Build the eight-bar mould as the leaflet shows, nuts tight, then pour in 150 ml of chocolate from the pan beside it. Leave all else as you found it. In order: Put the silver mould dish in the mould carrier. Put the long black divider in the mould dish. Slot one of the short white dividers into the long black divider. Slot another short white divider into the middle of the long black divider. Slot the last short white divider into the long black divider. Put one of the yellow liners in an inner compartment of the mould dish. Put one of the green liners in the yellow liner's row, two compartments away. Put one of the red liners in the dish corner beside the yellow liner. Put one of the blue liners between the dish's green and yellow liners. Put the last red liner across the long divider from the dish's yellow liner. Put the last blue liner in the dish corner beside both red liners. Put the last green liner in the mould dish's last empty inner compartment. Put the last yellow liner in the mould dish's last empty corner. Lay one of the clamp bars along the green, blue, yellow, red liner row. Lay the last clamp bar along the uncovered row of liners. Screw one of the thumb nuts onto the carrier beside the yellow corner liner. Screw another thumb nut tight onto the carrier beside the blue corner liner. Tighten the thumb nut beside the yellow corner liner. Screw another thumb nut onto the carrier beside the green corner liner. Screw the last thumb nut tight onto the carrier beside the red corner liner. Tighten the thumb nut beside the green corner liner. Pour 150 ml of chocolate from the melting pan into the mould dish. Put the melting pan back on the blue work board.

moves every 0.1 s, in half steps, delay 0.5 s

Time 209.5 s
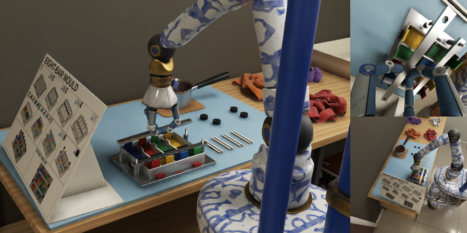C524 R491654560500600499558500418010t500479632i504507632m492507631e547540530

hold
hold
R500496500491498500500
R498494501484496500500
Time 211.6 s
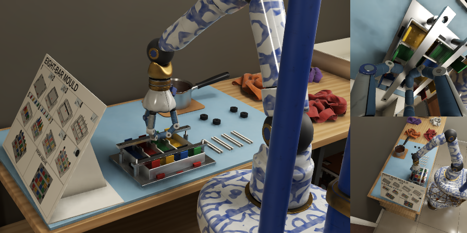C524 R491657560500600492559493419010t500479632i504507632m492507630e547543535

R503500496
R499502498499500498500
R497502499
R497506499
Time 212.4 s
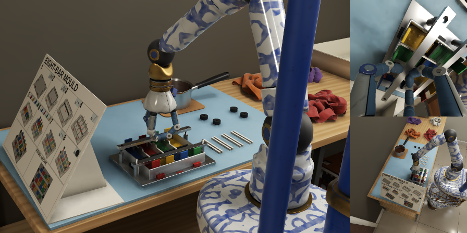C524 R491658560501600491559493420010t500479633i504507632m492507631e546543536

hold
R500508500t500506497i496494496m504496497
R500514500t500500499i499500500m501500500
R500510500t500499500i501500500m499501500
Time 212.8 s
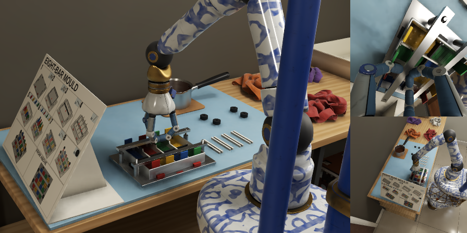C524 R491659560501600492559493419010t500479632i504507632m492507631e546544536

R500504500t500498500i502501500m498501500
Rt500498500i502501500m498501500
Rt500497500i503502500m497502500
Rt500496500i510504500m494503501
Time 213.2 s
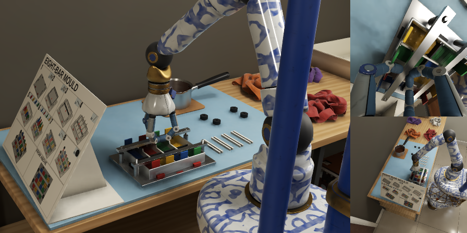C524 R491660560501600492559493419010t500479633i504507632m492507631e545544537

R501494502t500498500i513504500m493502501
R501482502i510502500
R500474500t500501500
R500474500
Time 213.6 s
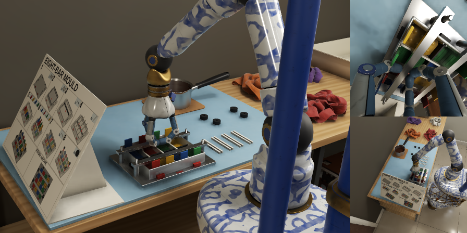C524 R491661560501600492559493419015t500477633i506508632m490508631e545545537

R500478500
R498486501t500502500m499500501
Rt500503500
Rt500504500
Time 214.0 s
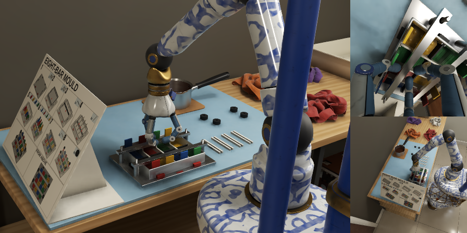C524 R491659560501600492559493419028t500474633i517511632m483510632e546543536

hold
R503496501
R503472501
R500450500
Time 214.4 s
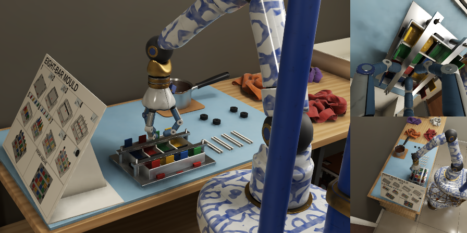C524 R490655560501600492559493419028t500476633i518511632m482510632e547542534

R499462498
hold
hold
hold
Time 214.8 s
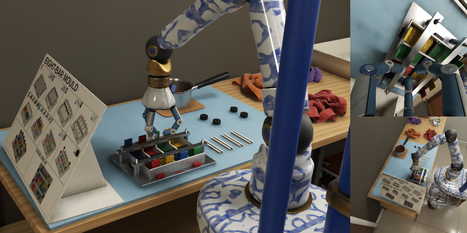C524 R491654560501600492559493419026t500479633i518511632m482510633e548542533

Ri501500501m499501500
Rt500488506i510505507m490506506
Rt500459512i535520514m465521513
Rt500436506i561535505m439536505
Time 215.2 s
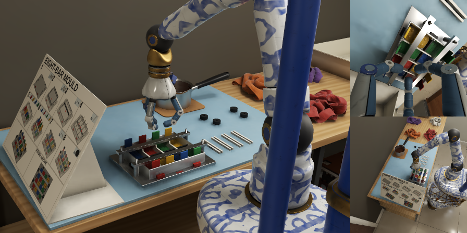C524 R491648560501600492559493420026t500479633i518511632m482510633e549540531

Rt500430491i566538490m434538490
Rt500449482i547527483m453527483
Rt500473485i523513485m477513485
hold
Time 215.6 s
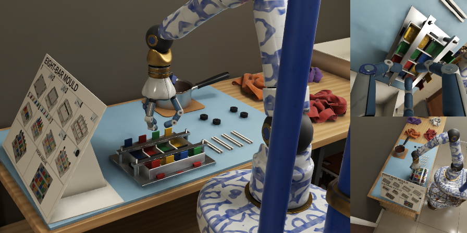C524 R491648560501600492559493420051t500466640i528516640m472516640e549540531

hold
R501492502t500503503i499499501m502499501
R502484503t500509508i492496505m508495505
R507480508500502500500t500512510i488494508m511493508
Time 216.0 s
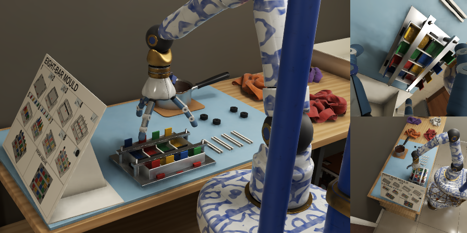C524 R491648560501600492559493420142t500394629i593554631m407554631e549540531

R511480515500504500500t500512509i489494508m511494508
R514480522500510500500t500513509i490494508m511494509
R520482528502518499500t500511508i490494508m510494508
R526484534501522497500t500510507i490494508m510494508
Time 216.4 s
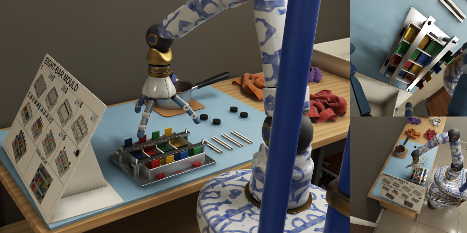C524 R491646561501600492559493419142t500395630i593553631m408553631e549540530

R528488537501524497500t500509504i489494506m511494505
R531492542503526498500t500509502i489493503m511493503
R533494543503526498500t500508501i489493502m511494501
R533496543502526499500i491495500m509495500
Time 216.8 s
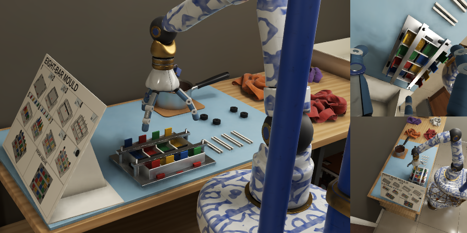C524 R494642565501600493552493415142t500410642i580546641m421546641e551539528

R532500541502526499500t500503500i490494500m510494500
R533500543503526498500t500504500i490494500m510494500
R532500541503524498500t500509500i489494500m511494500
R532502541502526499500t500511500i489494500m511494500
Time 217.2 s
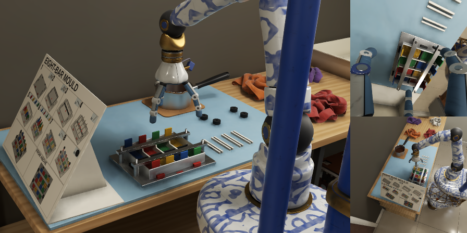C524 R501640574501600494535494406137t500422646i566538646m435538647e553539529

R533504543502526499500t500510500i489494500m511494500
R534504540503526498500t500509500i489494500m511494500
R534504540503526498500t500508500i489494500m510494500
R532506541502526499500t500509500i490494500m510494500
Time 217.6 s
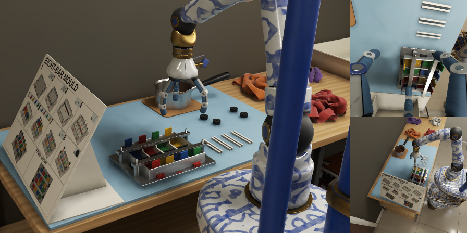C524 R508640583501600495516495401115t500428647i554531647m446531647e555540531

R533508543502526499500t500510500i491494500m509495500
R532508541502526499500t500510500i496497500m504497500
R531510540503526498500t500510500i496498500m504498500
R531512540504526500500t500512500m502499500
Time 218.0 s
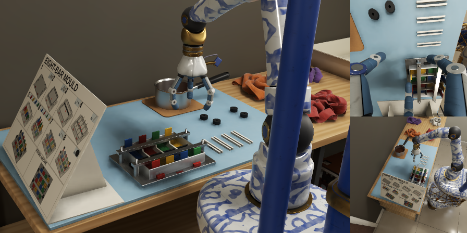C524 R515641593501600496496496400087t500440647i541524647m459524647e556541535

R532512541503526501500t500501500
R532514541503524501500t500504499i492495498m508495498
R531516540502524499500t500503500i499500500m500499500
R528518534502524499500t500505500i501500500m499500500
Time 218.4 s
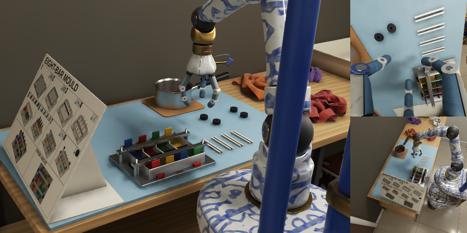C524 R522643602501600497476497403068t500452647i534519647m466519647e557543540

R526520534504524500500t500505500
R522522527504520500500t500503500
R517522522502516499500
R512522518500512500500
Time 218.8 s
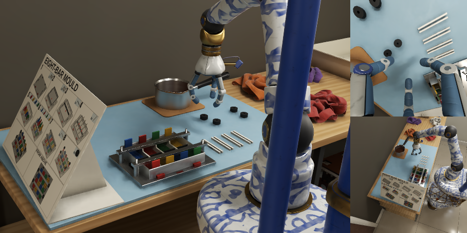C524 R529646611500600498458499409056t500458646i529517646m471516646e558546545

R509524511
R506522506
R503518501
R500514500
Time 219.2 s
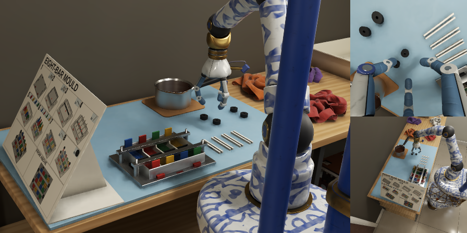C524 R534651617501600500444500417057t500463647i532518646m468518646e558550549

R500510500
hold
hold
hold
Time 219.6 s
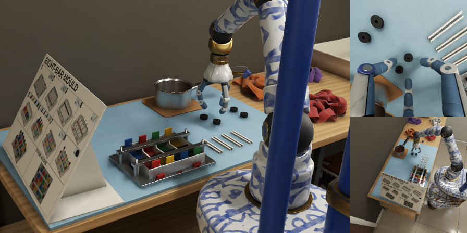C524 R536656619500600499442500419057t500463647i532518646m468518646e559552552

R500500500
hold
hold
R502514499t500503500i498499500m502499500
R504530500t500505500i496498500m504498500
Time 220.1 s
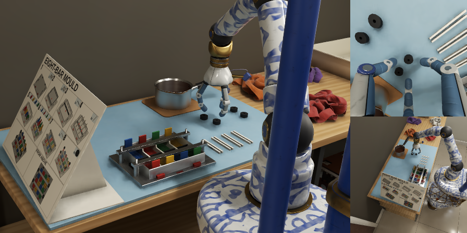C524 R536657619501600500442500419057t500463647i532518646m468518646e559552553

R505536502t500505500
R504534500t500505500i496498500m504498500
R503526501t500505500i496498500m504498500
R502520499t500505500i496498500m504498500
R500514500t500505500i496498500m504498500
R500508500t500505500i496498500m504498500
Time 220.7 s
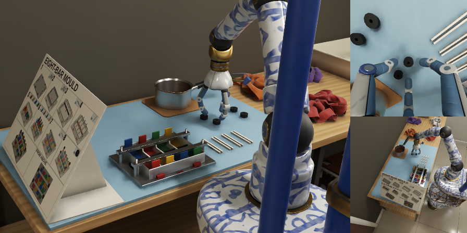C524 R536662619501600499442500419050t500467647i529517646m471516646e559554555

Rt500505500i496498500m504498500
Rt500505500i496498500m504498500
Rt500505500i496498500m504498500
Rt500505500i496498500m504498500
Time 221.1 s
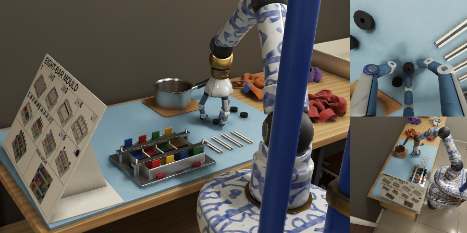C524 R537667619501600499442500419040t500473647i525514646m475514646e558556557

Rt500505500i496498500m504498500
Rt500505500i496498500m504498500
Rt500503500i496497500m504498500
R500496500t500503498i496497498m504497498
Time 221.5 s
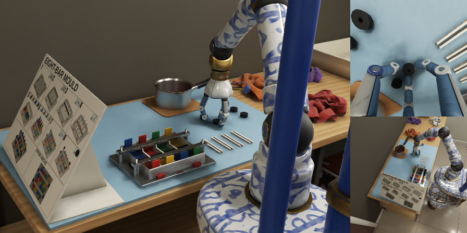C524 R537668619501600500442500419029t500479647i520512646m480512646e558556557

R499484498t500507496i491494495m509494495
R496468493500498500500t500511494i486492492m514492492
R484456475500482500500i487493493m513493493
R471452452500464500500i488494494
R457454432500450500500
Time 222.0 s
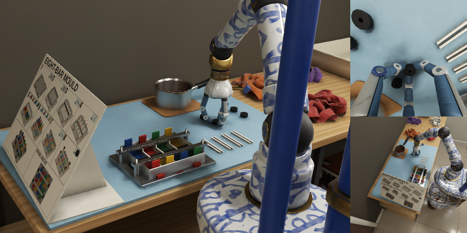C524 R537668619501600500442500419023t500483647i518511647m482511647e558556557

R448458419499440498500
R444462412497436499500
R444464408497436499500
R445470409498438501500
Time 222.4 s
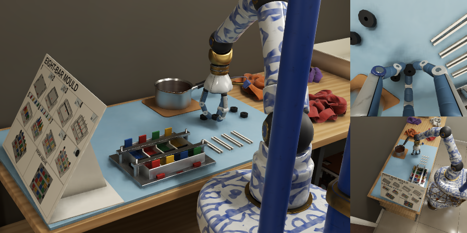C524 R534660615500600500450500413020t500484646i517509646m483510646e559550550

R445478414498440501500
R452490426497448499500
R463502443497462499500
R476516465498478501500
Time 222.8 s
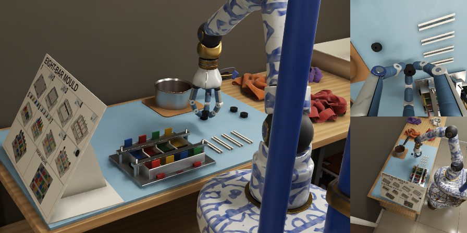C524 R523651597501600501493501400020t500484646i517509646m483510646e558542537

R490524487
R498516497
hold
hold
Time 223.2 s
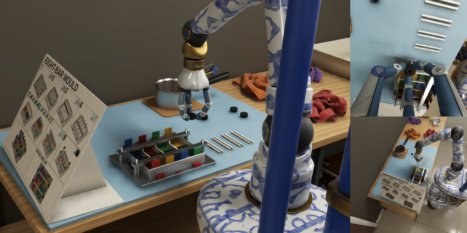C524 R512647580501600501534501406020t500484646i517509646m483510646e556538529

hold
hold
R504500507t500509496i487495494m512492493
R506502510
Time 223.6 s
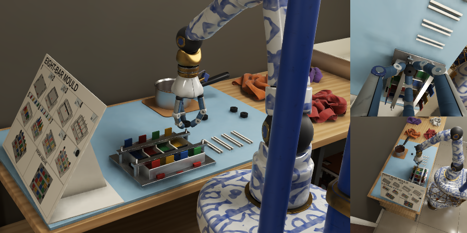C524 R510651577500600501539500408020t500484646i517509646m483510646e556539530

R504504507
R500504500
R498506497
R498506497
R497504499
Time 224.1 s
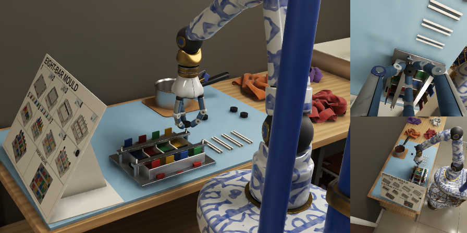C524 R511651577500600500539500408020t500484646i516510646m483510646e556539531

R497502502500504500500
R497500502500528500500
R499500498500542500500
R500500496500508500500
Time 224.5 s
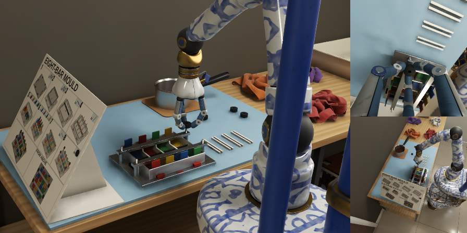C524 R511652577500600500539500408020t500484646i516510646m483509646e556539531

R500500496500470500500
R503500496500494500500
R505500497500530500500
R504500500500506500500
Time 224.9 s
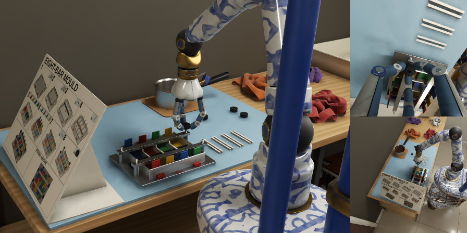C524 R510653578500600500526500404020t500484646i516510646m483509646e555540531

R503502501500470500500i489493494m514493493
R504502503500494500500
R505500504500530500500
R501500506500506500500
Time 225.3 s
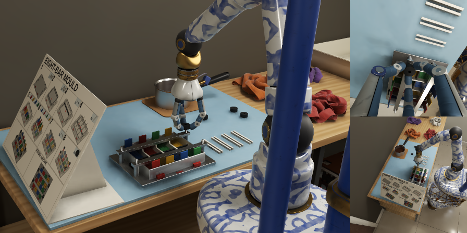C524 R510653577501600500526500404020t500484646i516510646m483509646e555539531

R498502505500470500500
R497502504500494500500
R497502502500530500500
R496502500500506500500
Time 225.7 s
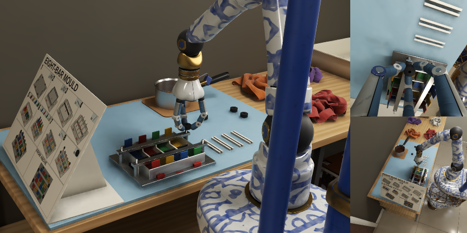C524 R511653577500600500527500404020t500484646i516510646m483510646e555539531

R496502500500466500500
R499502498500468500500
R503504496500488500500i487495494m512493494
R503506496
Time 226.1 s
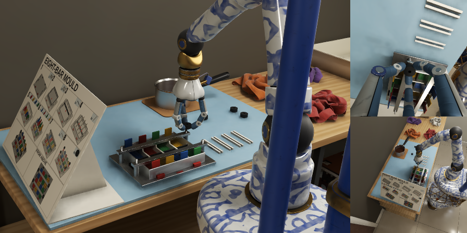C524 R511653578500600500527500404020t500484646i517509646m483510646e555540532

R502506499
R500502500
hold
hold
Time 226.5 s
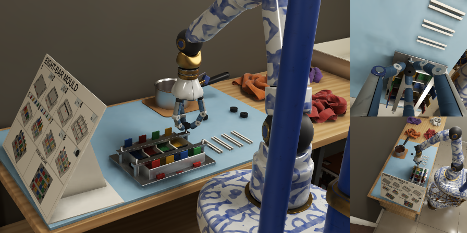C524 R510653578500600500539500408020t500484646i517509645m483510646e556540532

R500502500500506500500
R500506500500514500500
R502506499500526500500
R502504499500542500500
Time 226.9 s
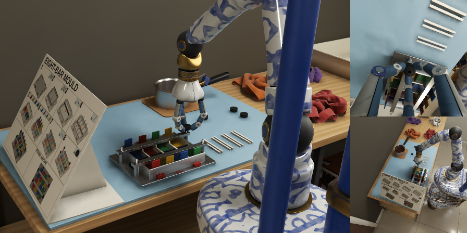C524 R511654577500600500539500408020t500484646i516510645m483510646e556540532

R502502499500564500500
R502502499500584500500
R502502499501600502500
R502502499501610502500
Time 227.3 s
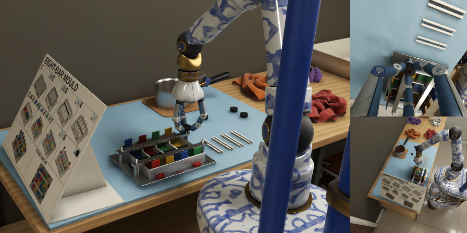C524 R511655577500600500532500405020t500484646i516510645m483510646e555540533

R502500499500616500500
R501500497500618500500
R501502497501616502500
R501500497501616502500
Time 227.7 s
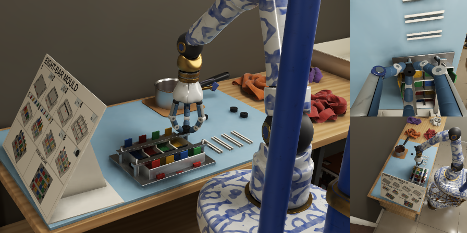C524 R511655577500600500479500402020t500484646i516509645m483510646e553540531

R499500498500616500500
R499500498500616500500
R497500499501616502500
R496500497501618502500
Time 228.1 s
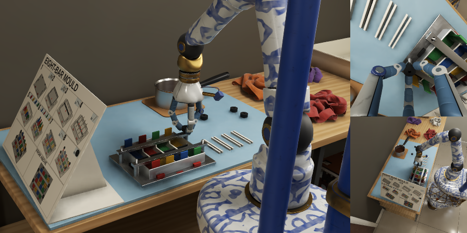C524 R511655577500600500411501454020t500484646i516509645m483510646e550539528

R497500499501616502500
R497500499501616502500i488496495m513492494
R496500500501616502500
R497500502501618502500
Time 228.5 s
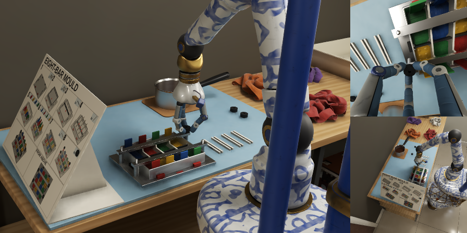C524 R511655576501600500408501540020t500484646i516509645m483510646e547539526

R497500502501618502500e480502488
R498500501500616500500
R499500503500616500500
R499500503501616502500
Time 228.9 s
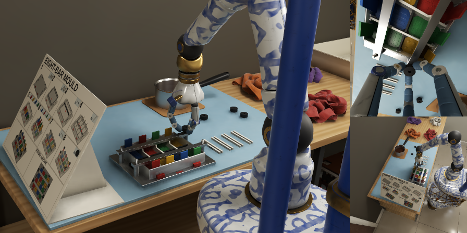C524 R511655576500600500472500596020t500484646i516510646m483510646e544539524

R499500503503616501500
R499500503502616499500
R501500502500616500500
R501500502501614502500
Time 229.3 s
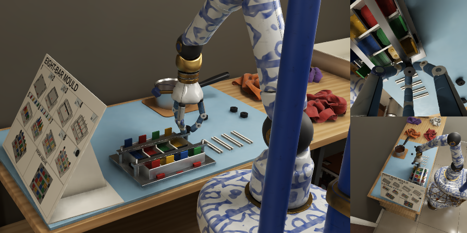C524 R510655576501600500557500582020t500484646i516510646m483510646e540540522

R501496502503598501500
R503492501502580499500t499509496m514492493
R503490501500558500500
R503488501500542500500
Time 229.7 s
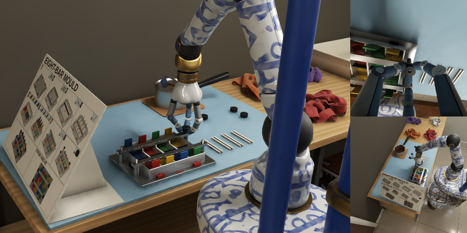C524 R510655577501600500600499507020t500484646i516510646m483510646e537540521

R500490500500522500500
R500490500
hold
hold
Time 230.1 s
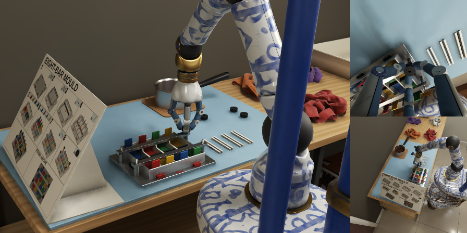C524 R510655577501600500582500442021t500484646i517510646m483510646e534541519

R502494499t499507497i491497496m511493494
Rt500502499i497499499m504498498
R502496499500496500500t500499500i501500500m499500500
R500498500500492500500t500499500i501501500m499501500
